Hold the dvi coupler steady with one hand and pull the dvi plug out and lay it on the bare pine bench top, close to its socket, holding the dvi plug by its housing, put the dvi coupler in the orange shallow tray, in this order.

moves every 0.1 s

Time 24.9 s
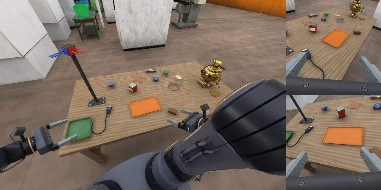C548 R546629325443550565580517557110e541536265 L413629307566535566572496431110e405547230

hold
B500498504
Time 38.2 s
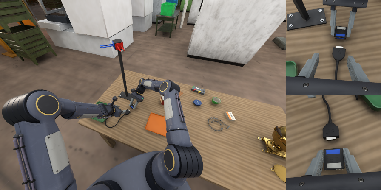C549 R478690382455575451426500567040e539608352 L460673365532575558580511441058e425566291

R509476493 L487477488502491511500
R517468487e523471493 L484481487503490511500
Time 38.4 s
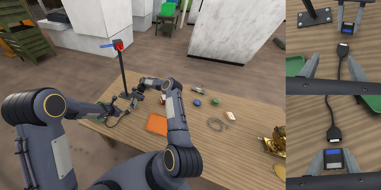C549 R479686381455575451426500567040e542603351 L458670363525576560582516446058e436558287

R528466480 L484485486503491511500
R535470474 L484491485502492510500
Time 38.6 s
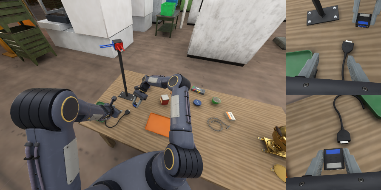C549 R487678376455575451426500568040e548595349 L454666360512576563584525453058e448554283

R539477471 L485498486502493508500
R542481469 L486500488502494507500
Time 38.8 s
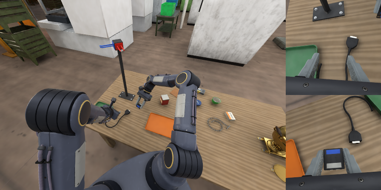C549 R495673369455575451426500568040e556587345 L451666357505576565585530457058e457553281

R544487468 L491501492501496505500
R545490467 L496500496
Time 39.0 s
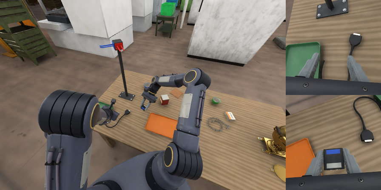C549 R505671363455575451426500568040e563581340 L449666356502576565585533459058e463554280

R545494467
R543498468
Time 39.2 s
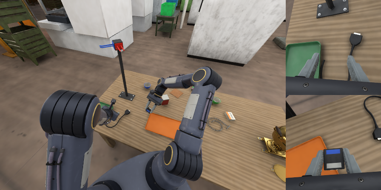C549 R512670358455575451426500567040e569576334 L449666356501576565585533460058e463554280

R543502469e525488478
R540504470
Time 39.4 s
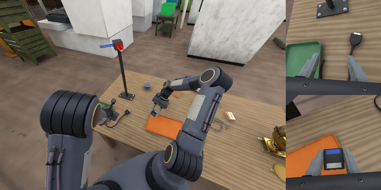C549 R523671349455575451426500567040e574572329 L449666356501576565585533460058e463554280

R535506474
R530508477
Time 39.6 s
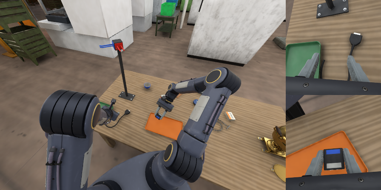C549 R530672344455575451426500567040e578571325 L449666356501576565585533460058e463554280

R525510481
R521511484
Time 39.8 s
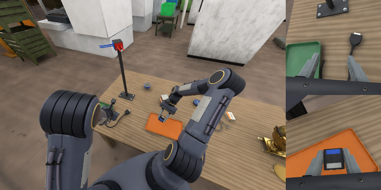C549 R536675341455575451426500567040e580570323 L449666356501576565585533460058e463554280

R515511488
R510510491
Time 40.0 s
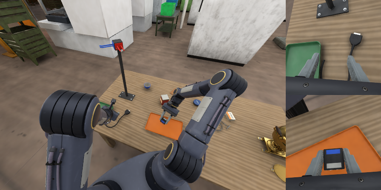C549 R538676339455575451426500567040e582571323 L449666356501576565585533460058e463554280

R505506495500500500500
R502502498
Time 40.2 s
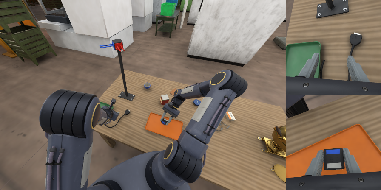C549 R539678338455574451426500567040e582572323 L449666356501576565585533460058e463554280

hold
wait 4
R499499500
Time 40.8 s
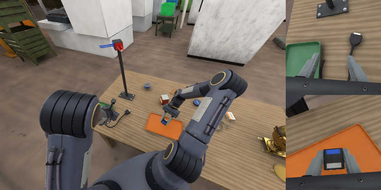C549 R540678338455574451426500567040e582572323 L449666356501576565585533460058e463554280

hold
hold
hold
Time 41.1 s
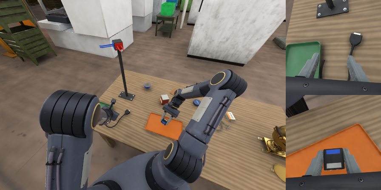C549 R540678338455574451426500567040e582572323 L449666356501576565585533460058e463554280

R500508499
R500516499
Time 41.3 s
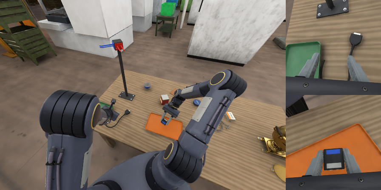C549 R540680338455575451426500567040e583573324 L449666356501576565585533460058e463554280

R500521498
R500521498
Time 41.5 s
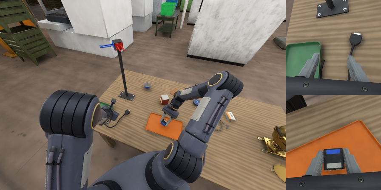C549 R540683338455574450426500567040e583576326 L449666356501576565585533460058e463554280

R500518499
R499514499
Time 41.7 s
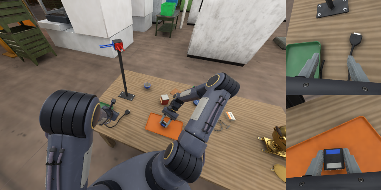C549 R540689338455574450426500567040e583579328 L449666356501576565585533460058e463554280

R499510499
R500506499
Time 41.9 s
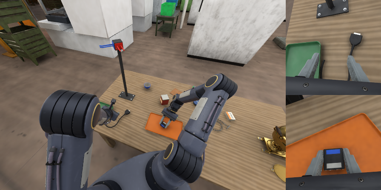C549 R539691338455574450426500567040e584581329 L449666356501576565585533460058e463554280

R500503499
hold
